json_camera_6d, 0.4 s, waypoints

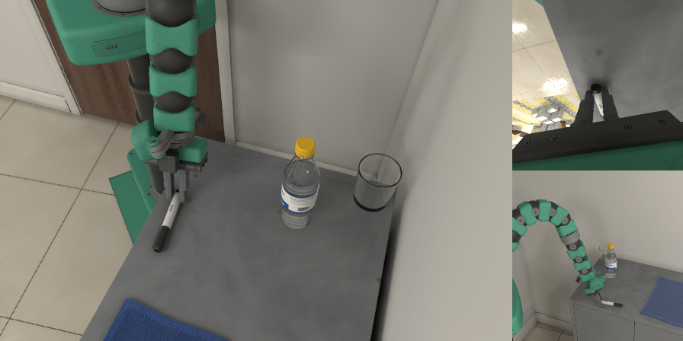R -156 46 887, -7 84 53, 98 16 -13, 16. Camera 1648, 0 -61 -79
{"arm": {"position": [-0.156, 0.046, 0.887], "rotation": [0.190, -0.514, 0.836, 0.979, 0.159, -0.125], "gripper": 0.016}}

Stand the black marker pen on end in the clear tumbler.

{"arm": {"position": [-0.151, 0.027, 0.869], "rotation": [-0.096, -0.484, 0.870, 0.993, 0.017, 0.119], "gripper": 0.009}}
